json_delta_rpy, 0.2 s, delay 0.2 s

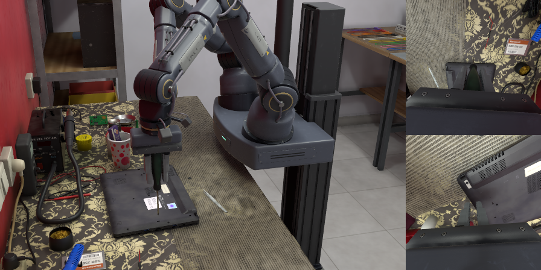R 417 82 60, 17 -7 -98, 33 94 -1, 13. L 457 461 195, 0 0 -100, 100 1 0, 26. Base. Camera 588 1452 747, -22 -89 -41, -97 23 1

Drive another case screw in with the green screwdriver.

{"right": {"position": {"x": 2.8, "y": 1.7, "z": -1.1}, "grip": 0.14}, "left": {"position": {"x": -20.6, "y": 14.8, "z": 0.0}, "grip": 0.00}}
